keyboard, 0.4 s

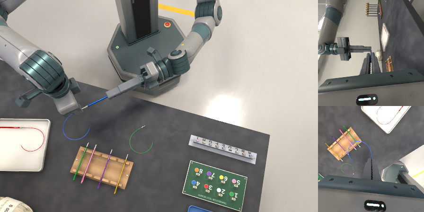R -261 758 274, 0 100 0, -48 0 88, 2. L -161 768 329, -88 0 -47, -7 99 14, 5. Camera 1775, 0 94 35, 100 0 0

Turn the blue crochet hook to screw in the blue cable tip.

R> x2 L> k42 l23 x5
